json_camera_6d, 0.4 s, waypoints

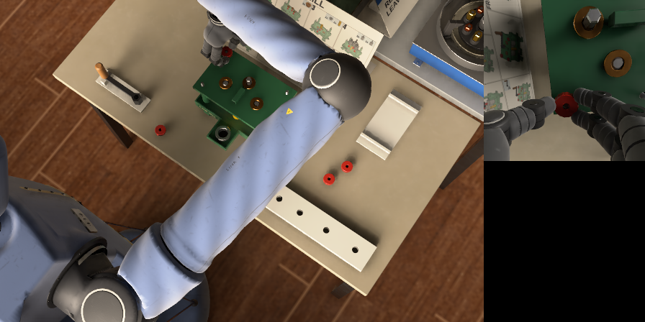R -41 -300 1680, 4 28 96, -69 70 -17, 20, tips 0 -22 176, 15 21 177, -15 20 177. Base. Camera 2509, -5 -27 -96
{"arm": {"position": [-0.041, -0.300, 1.680], "rotation": [0.718, 0.659, -0.223, -0.694, 0.699, -0.171], "gripper": 0.020, "thumb": [0.000, -0.022, 0.176], "index": [0.015, 0.021, 0.177], "middle": [-0.015, 0.020, 0.177]}, "base": [0.000, 0.000, 0.000]}

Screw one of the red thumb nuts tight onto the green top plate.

{"arm": {"position": [-0.040, -0.301, 1.680], "rotation": [0.075, 0.958, -0.276, -0.996, 0.083, 0.018], "gripper": 0.005, "thumb": [0.000, -0.008, 0.170], "index": [0.015, 0.008, 0.173], "middle": [-0.015, 0.009, 0.173]}, "base": [0.000, 0.000, 0.000]}
